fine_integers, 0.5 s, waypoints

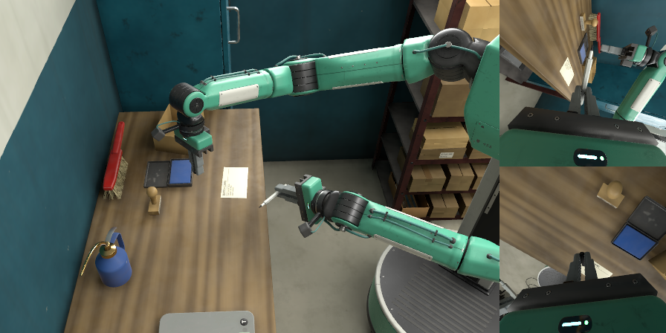R 617 -638 137, 8 14 -99, -10 -98 -15, 8. L 528 -417 138, 5 -94 -33, -6 -33 94, 8. Camera 1201 112 1069, -52 -49 -70, -68 73 -1
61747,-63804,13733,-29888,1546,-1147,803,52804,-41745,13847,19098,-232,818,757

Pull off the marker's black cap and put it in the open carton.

56461,-75200,13378,-30733,2355,-1229,37,52864,-41678,13752,19097,-230,817,0
